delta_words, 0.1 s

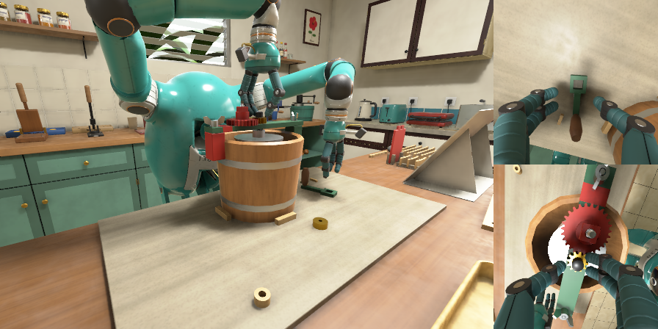R 34 28 583, -2 100 0, -78 -1 62, 28, tips 0 -23 145, 12 22 146, -12 22 146. L 252 207 665, 0 100 -1, -60 -1 -80, 52, tips 0 35 146, 12 -34 147, -12 -34 146. Base. Camera 296, 0 28 96, 100 0 0

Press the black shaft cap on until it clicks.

R up 8 open 1t500500500i500500500m500500500 L open 1t500500500i500500500m500500500
